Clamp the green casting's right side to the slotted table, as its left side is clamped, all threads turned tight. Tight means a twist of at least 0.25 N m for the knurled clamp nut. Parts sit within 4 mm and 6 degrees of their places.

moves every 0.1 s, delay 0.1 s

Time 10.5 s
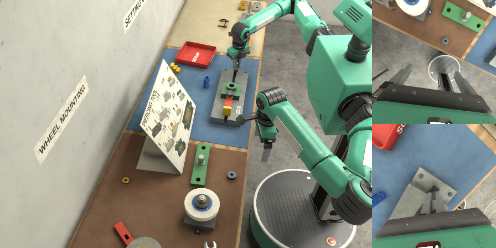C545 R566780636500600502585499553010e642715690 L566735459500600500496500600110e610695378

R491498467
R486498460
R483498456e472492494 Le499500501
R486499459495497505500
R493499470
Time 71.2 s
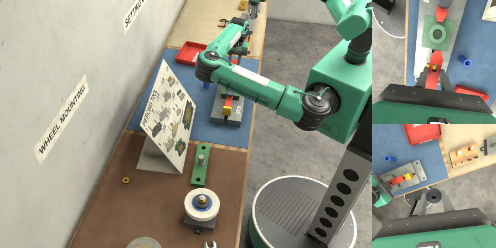C545 R583717656500600500538501593036e673688668 L560759613500600500402500522030e523698526

hold
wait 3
R501498497 L500499497
R500498497
hold
hold
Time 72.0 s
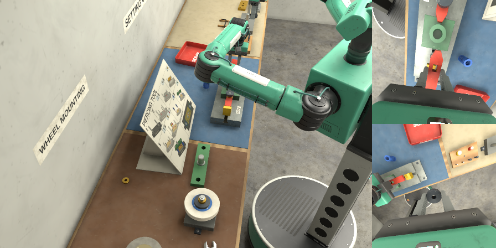C545 R583717656500600500538501593036e672688668 L560760613500600500402500522030e523699526

R501499498
hold
L500498498
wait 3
L501500498
L503501496
L504505495501500500500
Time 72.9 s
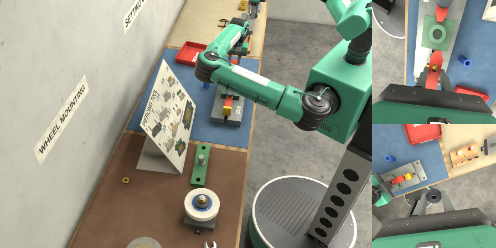C545 R583717656500600499538501593036e672688668 L560760612500600500402500522030e523699526

L504508495
L503511496
L501513497
L500516498
L500518498
